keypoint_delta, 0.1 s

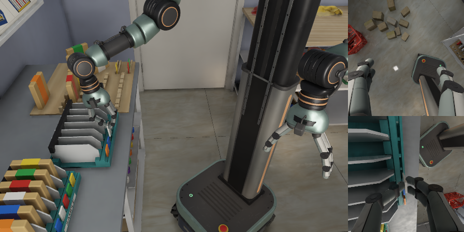R -239 644 717, 20 98 -6, 98 -20 5, 0, tips 0 -10 145, 12 7 147, -12 7 146. L 306 520 450, -3 98 -22, -77 12 63, 126, tips 0 75 145, 12 -74 147, -12 -74 147. Base. Camera 741, 0 65 76, 100 0 0

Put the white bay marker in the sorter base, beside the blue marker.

R500502499505498501496500501t500511495i500493497m500492497 L500500501500499499500499499 B500500500
